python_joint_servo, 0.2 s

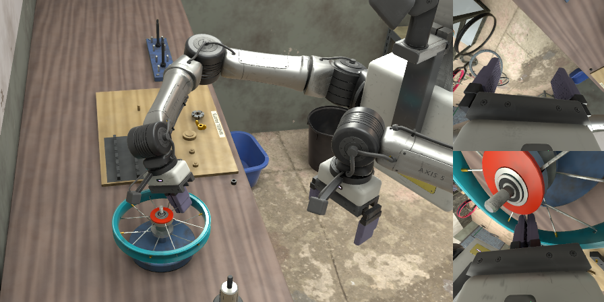R joints 102 45 -107 84 -54 80 12, 562 -241 936, -22 39 -89, 30 -85 -44, 2. L joints 122 32 -98 94 118 -97 62, 500 136 1140, 0 0 -100, 0 -100 0, 94. Torso joints 223. Base. Camera 1157 561 1830, -54 -60 -60, -77 64 5
right.servo_j([1.772, 0.786, -1.865, 1.461, -0.944, 1.390, 0.211])
right.gripper.move(0.002)
left.servo_j([2.136, 0.558, -1.711, 1.641, 2.059, -1.700, 1.082])
left.gripper.move(0.094)
torso.move(0.223)
base.move(0.000, 0.000, 0.000)

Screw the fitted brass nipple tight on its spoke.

right.servo_j([1.689, 0.813, -1.788, 1.398, -0.808, 1.409, 0.058])
right.gripper.move(0.009)
